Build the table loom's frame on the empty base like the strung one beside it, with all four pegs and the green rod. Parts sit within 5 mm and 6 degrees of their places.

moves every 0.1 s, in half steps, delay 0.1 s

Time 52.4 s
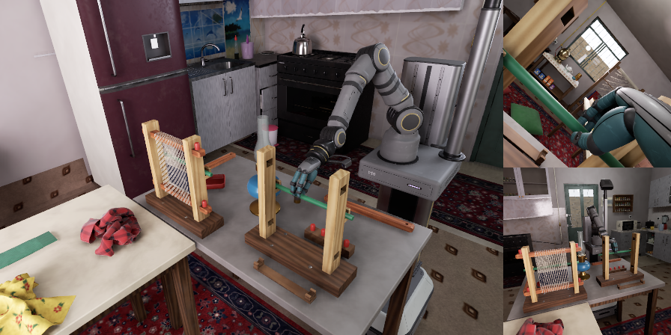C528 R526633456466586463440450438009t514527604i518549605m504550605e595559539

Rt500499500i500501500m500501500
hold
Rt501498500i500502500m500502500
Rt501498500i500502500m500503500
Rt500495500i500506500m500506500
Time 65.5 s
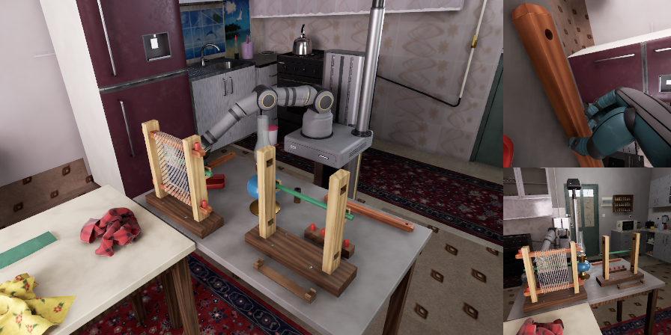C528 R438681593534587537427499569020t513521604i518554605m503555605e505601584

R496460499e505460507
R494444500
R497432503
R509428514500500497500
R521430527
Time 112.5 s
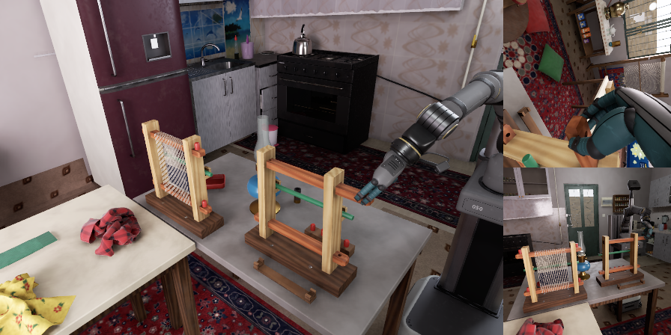C528 R558610414463587534431499427020t513521604i518554605m503555605e655565464

R464502535
R461502535
R464504532
R472504526
R480504520
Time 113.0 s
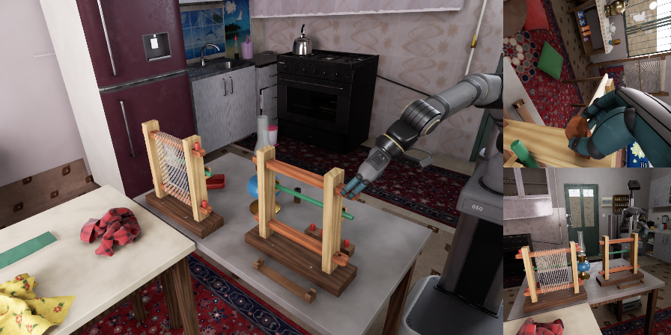C528 R551610420463587534431499428020t513521604i518554605m503555605e651568466

R488504514
hold
R501502498
R507502492
R509502489
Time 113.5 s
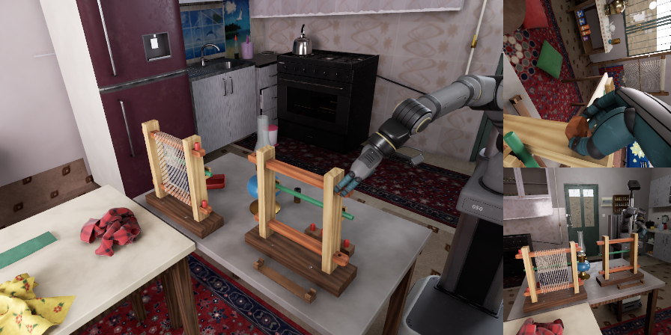C528 R549610423463587534431499427020t513521604i518554605m503555605e649569467

R511502488
R511502491
R508500494
R505500497
hold
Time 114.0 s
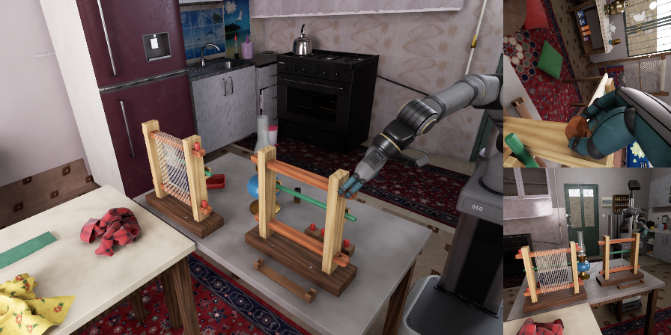C528 R551610421463587534431499427020t513521604i518554605m503555605e651568466

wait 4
Rt501516496i499490497m500495498
Rt500506499i500496499m500498499
Rt500499500i500501500m500501500
Rt500499500i500501500
Rt500498500i500502500m500502500
Rt500498500i500502500m500503500
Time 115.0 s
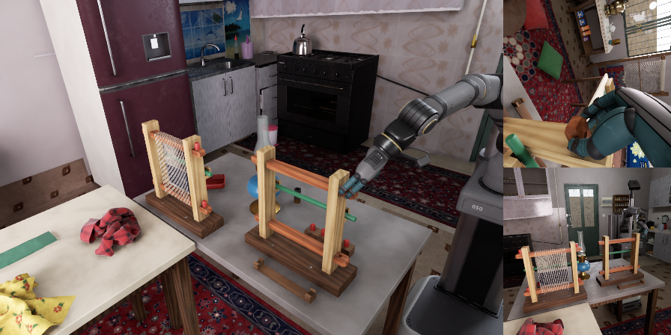C528 R551609420463587534431499427024t513519605i518556605m503556605e651568466

Rt500495500i500506500m500506500
Rt500492500i500510500m500509500
Rt500494500
Rt500497500m500505500
hold
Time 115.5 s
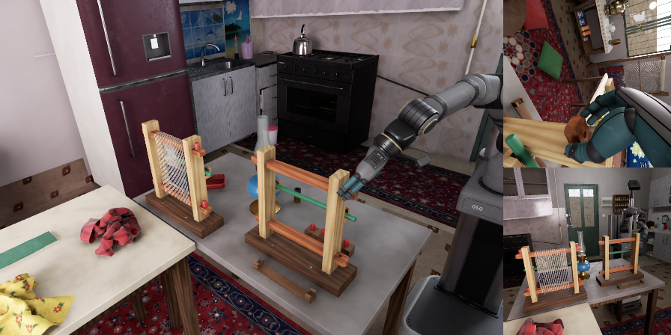C528 R551609420463587534431499427040t513512605i518565606m503565605e651568466

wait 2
R503496497
R507486492
R512474486
R517468483501500498500
R521482476501498498500
